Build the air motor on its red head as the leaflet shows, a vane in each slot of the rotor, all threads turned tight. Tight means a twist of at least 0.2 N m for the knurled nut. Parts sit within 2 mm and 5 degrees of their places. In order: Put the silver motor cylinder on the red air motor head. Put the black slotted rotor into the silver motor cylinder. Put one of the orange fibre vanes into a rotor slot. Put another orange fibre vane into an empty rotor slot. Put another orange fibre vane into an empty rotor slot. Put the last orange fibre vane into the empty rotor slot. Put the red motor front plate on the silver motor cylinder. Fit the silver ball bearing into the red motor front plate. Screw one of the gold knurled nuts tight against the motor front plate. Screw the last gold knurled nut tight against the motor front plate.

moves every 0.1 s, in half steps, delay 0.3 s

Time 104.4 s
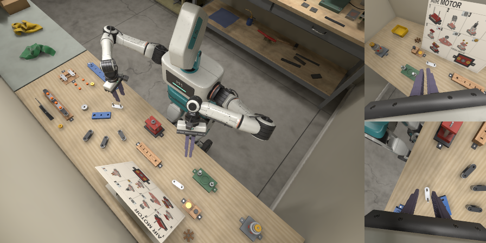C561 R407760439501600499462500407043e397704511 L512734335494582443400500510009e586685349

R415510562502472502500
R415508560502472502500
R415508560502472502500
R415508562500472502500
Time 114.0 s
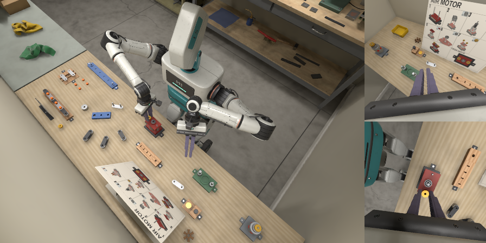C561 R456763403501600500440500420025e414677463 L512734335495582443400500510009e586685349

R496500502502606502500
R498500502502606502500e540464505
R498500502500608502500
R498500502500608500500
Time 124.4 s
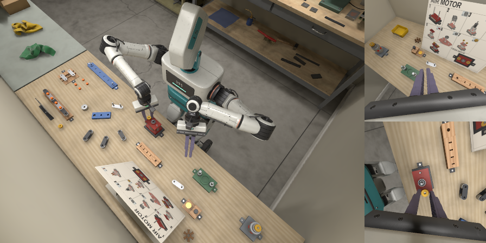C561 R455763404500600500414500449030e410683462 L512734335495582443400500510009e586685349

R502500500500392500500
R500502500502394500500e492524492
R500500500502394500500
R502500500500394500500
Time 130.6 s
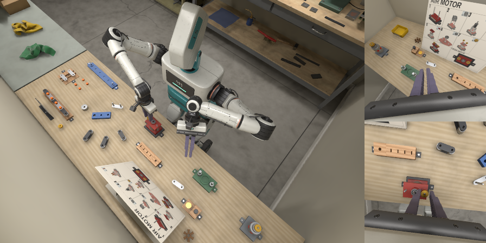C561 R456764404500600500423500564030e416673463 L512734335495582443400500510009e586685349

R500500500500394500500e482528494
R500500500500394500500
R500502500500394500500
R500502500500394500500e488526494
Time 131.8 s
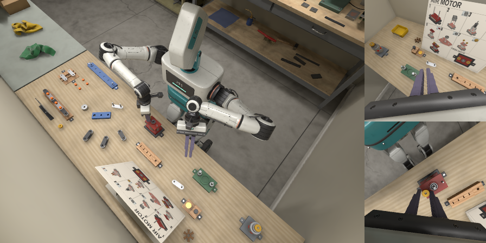C561 R455764404500600500520500402030e405693460 L512734335495582443400500510009e586685349

R500500502500394500500
R500500500500394500500e498516494
R500500498500400500500
R500500500500438500500
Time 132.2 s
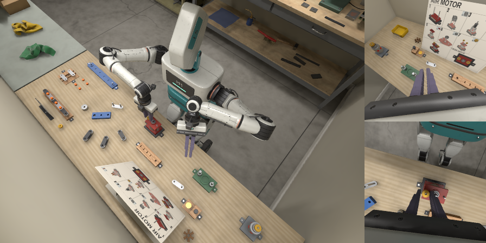C561 R456764404500600500585500448030e404698459 L512734335495582443400500510009e586685349

hold
R500500500500498502500
hold
R500500500500500500490
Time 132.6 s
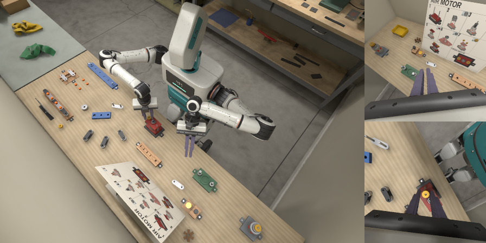C561 R456764404500600500599500512030e403701458 L512734335495582443400500510009e586685349

hold
hold
hold
hold
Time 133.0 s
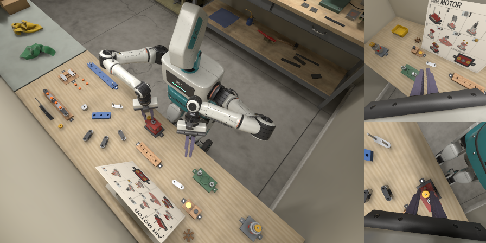C561 R456764404500600500599500514030e403701457 L512734335495582443400500510009e586685349

hold
R498500500500508500500
R498500500500546500500
R498500500500588500500
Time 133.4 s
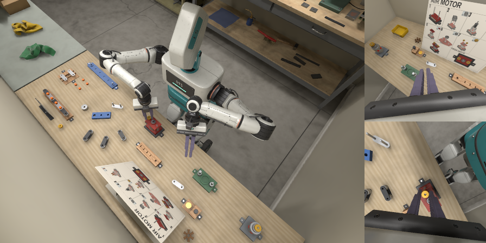C561 R456764404500600500599500514025e403701457 L512734335495582443400500510009e586685349

R498500500500604500500e506476506
R496500500500608500500
R496500500500610500500
R496500500500610500500e508474506
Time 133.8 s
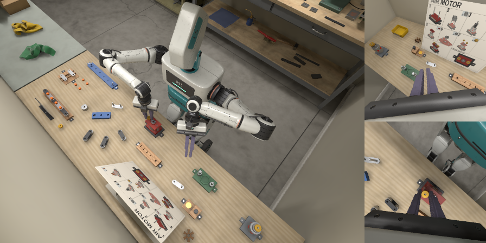C561 R456764404500600500592500461025e404698458 L512734335495582443400500510009e586685349

R494500500500608500500
R494500500500608502500
R494500502502610502500e510472506
R494500502502610502500
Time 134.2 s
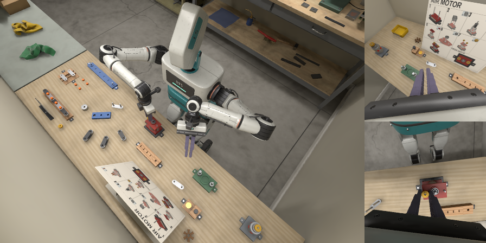C561 R456764403501600499534499406025e405694460 L512734335495582443400500510009e586685349

R494500502502608502500
R494500502502608502500e512470506
R494500504502608502500
R494500504502610502500
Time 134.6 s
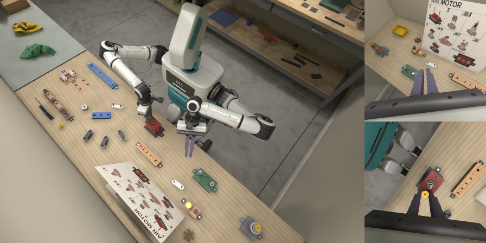C561 R456764403501600499454500411025e407688460 L512734335495582443400500510009e586685349

R496500504502610500500e518468508
R496500504502608500500
R496500504502608502500
R496500504502608502500
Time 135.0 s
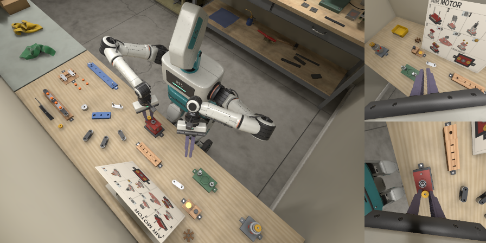C561 R456764403501600499407500464025e409684461 L512734335495582443400500510009e586685349

R498500504502608502500e526462507
R498500504502610500500
R498500504502610500500
R498500504502608500500
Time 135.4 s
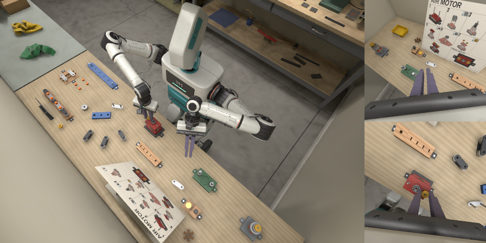C561 R456764403500600499410501543025e413677463 L512734335495582443400500510009e586685349

R498500504502608500500e538460505
R500500504502608502500
R500500502502608502500
R500500502502600500510
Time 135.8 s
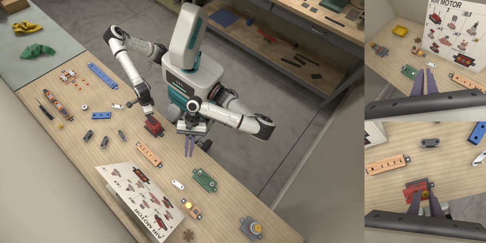C561 R456764403501600499471501596025e419670464 L512734335495582443400500510009e586685349

R500500502500562500505
hold
hold
hold
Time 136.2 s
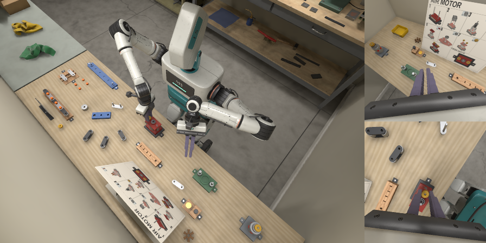C561 R456764403500600499545500589025e428662465 L512734335495582443400500510009e586685349

hold
R500500500500492500500
R498500500500454500500
R498500500502414500500
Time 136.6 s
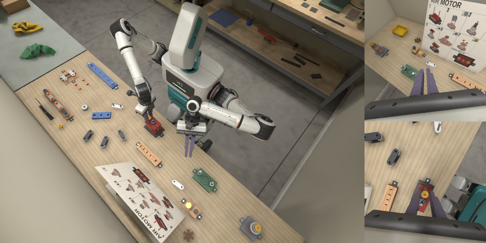C561 R456764404500600499548501588030e430661465 L512734335495582443400500510009e586685349

R498500500500398500500
R500500500500394500500
R502500500500392500500
R500500500500394500500
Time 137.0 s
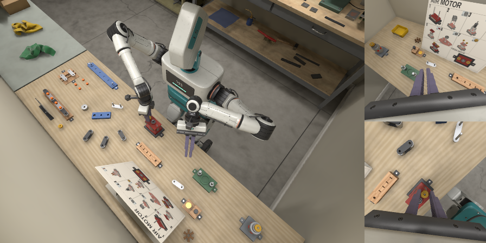C561 R455764404500600500505500600030e425664465 L512734335495582443400500510009e586685349

R500500500500394500500e476528498
R500500500500394500500
R500500502500394500500
R500502502500394500500
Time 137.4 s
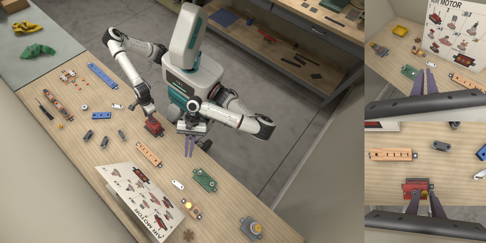C561 R455764404500600500430500572030e417673464 L512734335495582443400500510009e586685349

R500502500500394500500e480528496
R500500500500394500500
R500500500500392500500
R500500500500392500500e486526496
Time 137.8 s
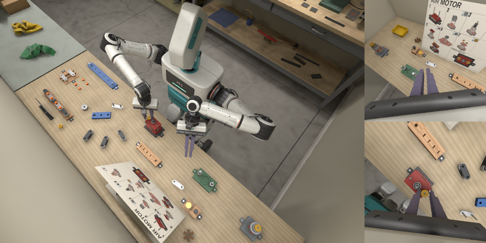C561 R456764404500600500400500498030e412680462 L512734335495582443400500510009e586685349

R500500500500394500500
R500500500500394500500
R500500500500394500500e490524494
R500500500500394500500
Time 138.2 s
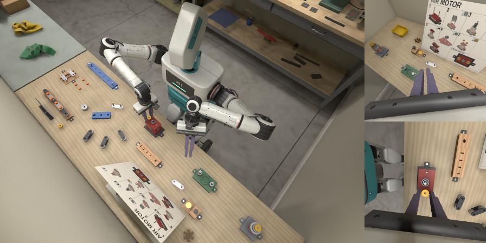C561 R455764404500600500434500425030e408686461 L512734335495582443400500510009e586685349

R502500500500392500500
R500502500500392500500e494522494
R500500500500394500500
R500500500500394500500
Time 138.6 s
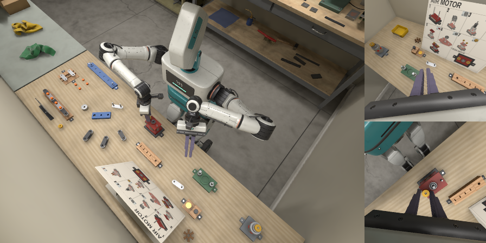C561 R456764404500600500509500400030e406692460 L512734335495582443400500510009e586685349

R500500500500394502500
R500500500500394502500e496516494
R500500500500392500500
R500500500500400500500
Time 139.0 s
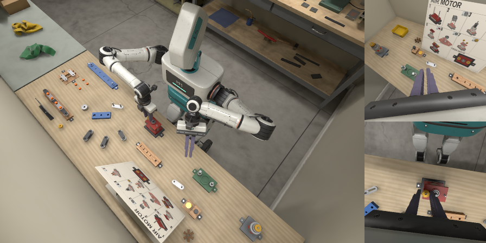C561 R456764404500600500579499439030e404697459 L512734335495582443400500510009e586685349

R500500500500440500500
R500500500500480500500
hold
hold
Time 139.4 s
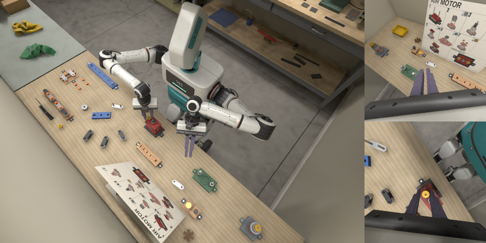C561 R456764404500600500600500510030e403702458 L512734335495582443400500510009e586685349

R500500500500500502471
hold
hold
hold
hold
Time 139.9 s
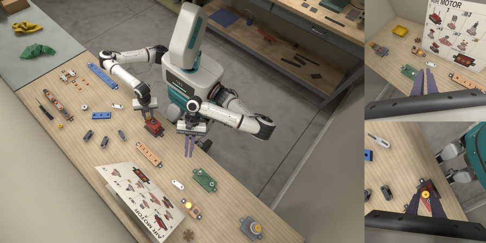C561 R456764404500600500599500514030e403702457 L512734335495582443400500510009e586685349

hold
R498500500500508500500
R498500500500546500500e502488504
R498500500500586500500
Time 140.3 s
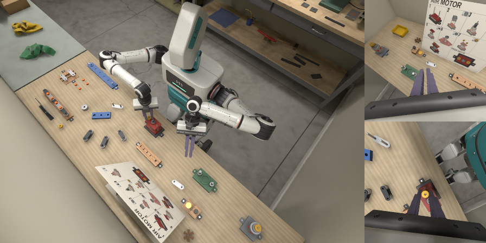C561 R456764404500600500599500514025e403702457 L512734335495582443400500510009e586685349

R498500500500602500500e504480506
R496500500500604500500
R496500500500606500500e506474508
R496500500500606500500
